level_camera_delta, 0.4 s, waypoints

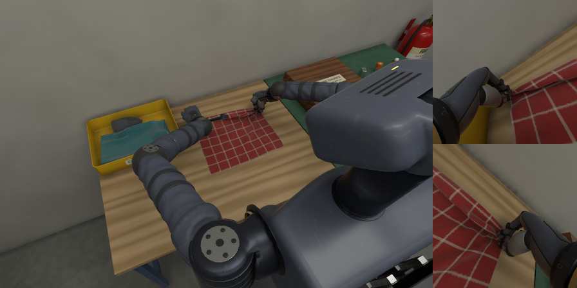R 188 861 824, 2 100 -4, -40 4 91, 0, tips 16 33 123, 24 47 125, 6 47 124, -10 42 57, -22 41 52. L -114 842 747, -14 93 34, 37 37 -85, 0, tips 16 -38 125, 24 -50 126, 5 -46 125, -10 -43 56, -22 -42 51. Base. Camera 875, -1 81 59, 100 1 0

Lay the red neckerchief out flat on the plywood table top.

R497501509495500498566t499476501i499543499m500545500r500499507l501498507 L495501511495500498500t501481494i497509497m500507496r500500500l500500500 B500500500
